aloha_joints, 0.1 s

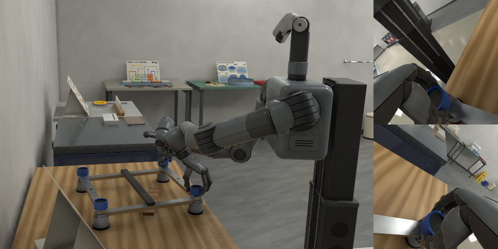R joints 18 14 9 82 -25 -96 80, 533 -484 99, 0 0 -100, -1 -100 0, 45, tips 17 16 123, 26 78 125, 6 78 124, -15 72 121. L joints 70 -1 -76 67 101 -99 -115, 376 -138 97, 0 0 -100, 96 -29 0, 45, tips 17 -16 124, 26 -77 125, 6 -77 125, -15 -70 121. Torso joints 736. Base. Camera 403 1437 712, 1 -98 -22, -100 -2 3
[1.223, -0.016, -1.333, 1.175, 1.756, -1.734, -2.009, 0.46, 0.017, -0.016, 0.124, 0.026, -0.077, 0.125, 0.006, -0.077, 0.125, -0.015, -0.070, 0.121, 0.306, 0.252, 0.155, 1.424, -0.435, -1.671, 1.394, 0.47, 0.017, 0.016, 0.123, 0.026, 0.078, 0.125, 0.006, 0.078, 0.124, -0.015, 0.072, 0.121, 0.736, 0.000, 0.000, 0.000]

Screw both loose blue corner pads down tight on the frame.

[1.296, -0.031, -1.414, 1.151, 1.835, -1.710, -2.076, 0.48, 0.017, -0.014, 0.124, 0.026, -0.078, 0.125, 0.006, -0.078, 0.125, -0.015, -0.071, 0.121, 0.330, 0.244, 0.158, 1.388, -0.459, -1.700, 1.452, 0.49, 0.017, 0.014, 0.123, 0.026, 0.079, 0.125, 0.006, 0.079, 0.124, -0.015, 0.074, 0.121, 0.735, 0.000, 0.000, -0.001]
